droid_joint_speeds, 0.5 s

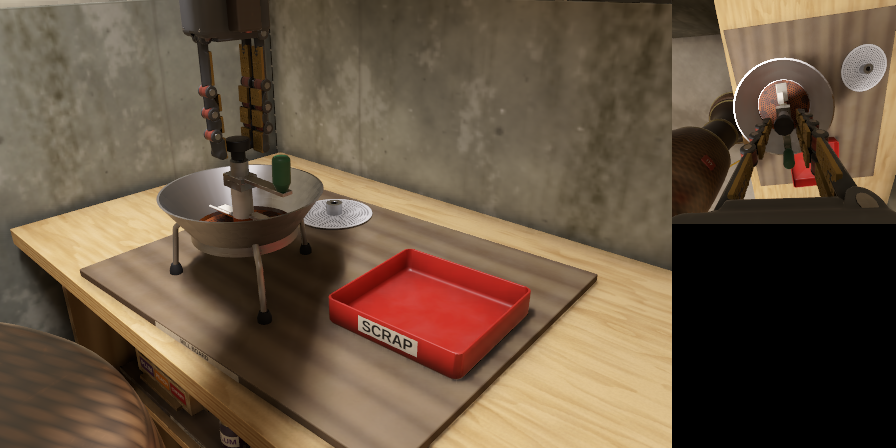R joints -9 -8 66 68 0 55 123, 568 84 211, 0 0 -100, 91 -42 0, 40. Torso joints 258. Camera -39 -300 405, 84 35 -40, 38 -93 -2

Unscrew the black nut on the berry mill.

[0.01, -0.01, 0.01, 0.01, 0.01, -0.01, 0.00, 0.86, 0.000]
